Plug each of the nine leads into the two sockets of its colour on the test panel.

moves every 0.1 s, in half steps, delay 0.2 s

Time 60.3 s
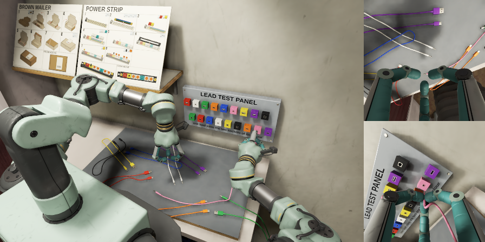C534 R566655441541504591498600496002t500492633i507505633m491505632e568641323 L479663425500600500592500461018t500517632i515492633m485491633e412592440

R509496523504502499500
R508496518502500499500
R508496518
R510496519
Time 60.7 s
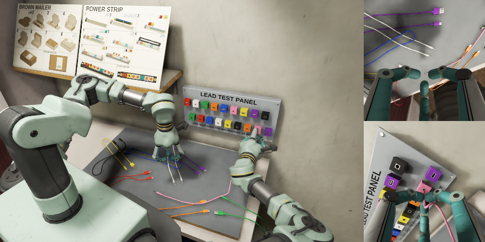C534 R568655446542501591499600499002t500492633i507505633m491505632e565642326 L479663425500600500592500461018t500517632i515492633m485491633e412592440

R511496523t500512491i484490486m516491487
R510498527t500514489i482489483m517490484
R511498525t500515488i481488482m519489482
R511498525i480487481m520488481
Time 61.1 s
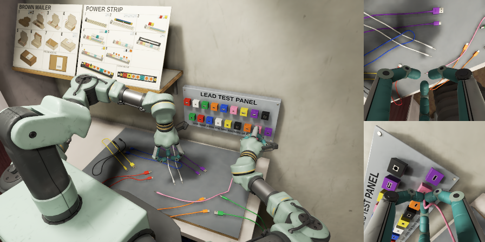C534 R570655448542500591500600500002t500491633i507505633m491505632e564642328 L479663424500600500592500461018t500517632i515492633m485491633e412592440

Rt500516488m520488482
Rt500516488
R505498513
R502498509
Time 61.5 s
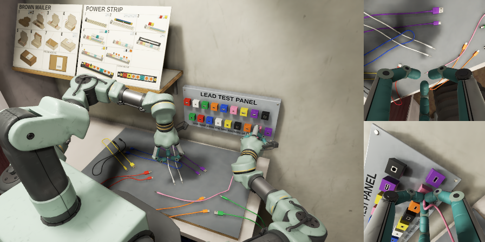C534 R570655450542500591500600500003t500491632i507505632m491505632e564642330 L479663424500600500592500461018t500517632i515492633m485491633e412592440

R501498504
L498498501
hold
hold
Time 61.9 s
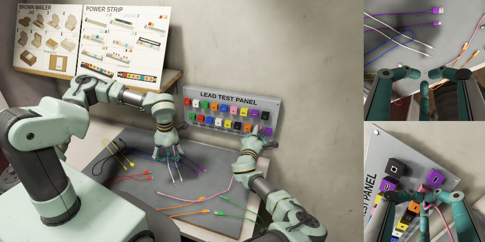C534 R570655450542500591500600500003t500491632i507505632m491505632e564642330 L479663424500600500592500461018t500517632i515492633m485491633e412592440

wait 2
R502498511t500518485i477486476m523487478
R503498515t500519485i476486475m523486477
R506498520
R509498525i476485475e490490524
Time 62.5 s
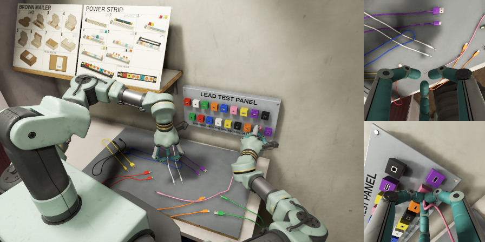C534 R570655450542500591500600500002t500491632i507505632m491505632e564642330 L479663425500600500592500461018t500517632i515492633m485491633e412592440

hold
Rt500519485
hold
R508498520
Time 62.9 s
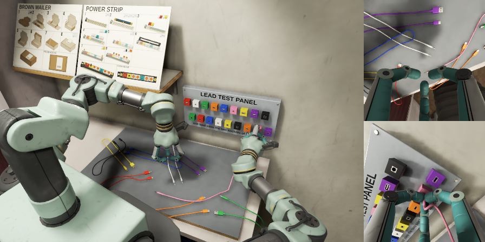C534 R570655450542500591500600500003t500491632i507505632m491505631e564641330 L479663424500600500592500461018t500517632i515492633m485491633e412592440

R507498516
R504498511
hold
hold
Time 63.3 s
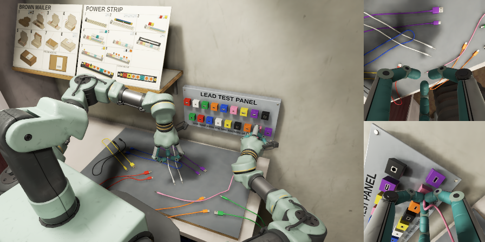C534 R570655450542500591500600500003t500491632i507505632m491505631e564641331 L479663424500600500592500461018t500517632i515492633m485491633e412592440

hold
hold
R502498511
R501498506
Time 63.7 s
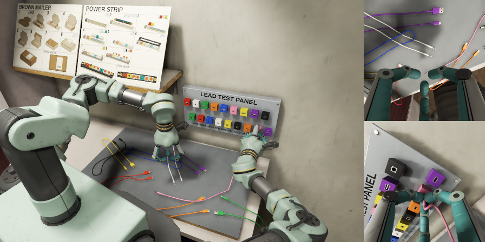C534 R570655450542500591500600500003t500491632i507505632m491505631e564641330 L479663424500600500592500461018t500517632i515492633m485491633e412592440

R496498499
R494498492
R490498483
R484498474
R476498460
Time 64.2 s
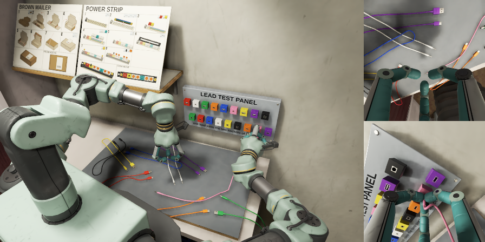C534 R570655450542500591500600500002t500491632i507505633m491505632e564641330 L479663425500600500592500461018t500517632i515492633m485491633e412592440

R472496451t500520482i476486473m524487475
R472496451
R482496463t500518484i478487476m523488478
Rt500515487i482489482m519490483
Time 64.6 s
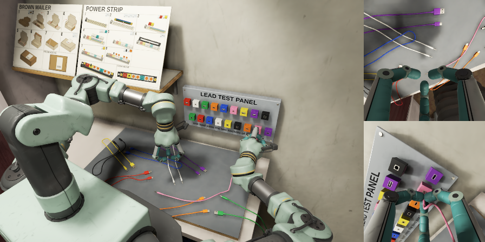C534 R568655446542500591500600500002t500491634i507504633m491505633e566642326 L479663425500600500592500461018t500517632i515492633m485491633e412592440

hold
hold
hold
hold
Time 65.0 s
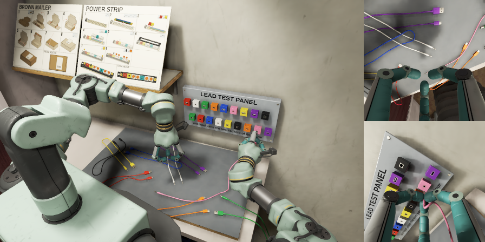C534 R566655441542500591500600500002t500491634i507504633m491505633e567643323 L479663425500600500592500461018t500517632i515492633m485491633e412592440

hold
hold
R499496498
hold
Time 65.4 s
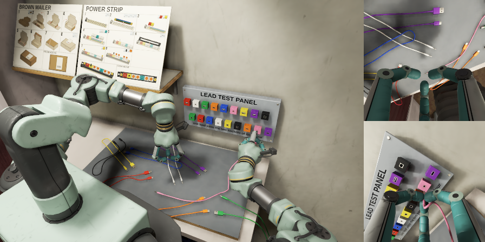C534 R566655441542500591500600500002t500491634i507504633m491505633e567643323 L479663425500600500592500461018t500517632i515492633m485491633e412592440

R499496496
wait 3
R501498506i483490483m518490484
R505498513t500514488i483490484m517491485
R509498525i484491485m516491486
R512498529500502498500t500513489
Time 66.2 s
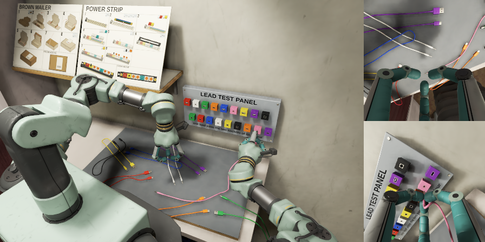C534 R566655441542500591500600500002t500491633i507504633m491505633e567643322 L479663425500600500592500461018t500517632i515492633m485491633e412592440

R510498527m516492487
R509498523i485491486
R508496518
R508496518
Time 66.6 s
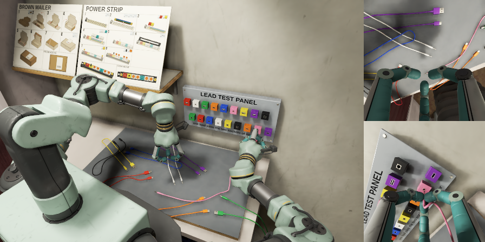C534 R568655445542500591501600500002t500491633i506504633m491505633e565643326 L479663425500600500592500461018t500517632i515492633m485491633e412592440

R510498521
R513498525t500514489i483490484m517490485
R512498527t500515487i482489482m519489483
R514498528t500516487i480488481m520488481
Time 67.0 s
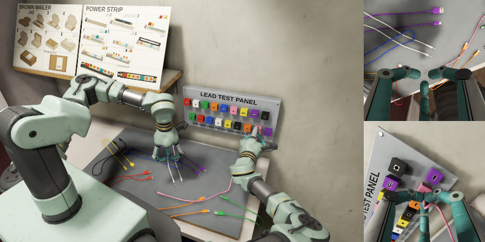C534 R569655448543499590501600500002t500491633i507505633m491505633e564642328 L479663424500600500592500461018t500517632i515492633m485491633e412592440

R513498525
R510498519t500516488i480488481
hold
R507500516
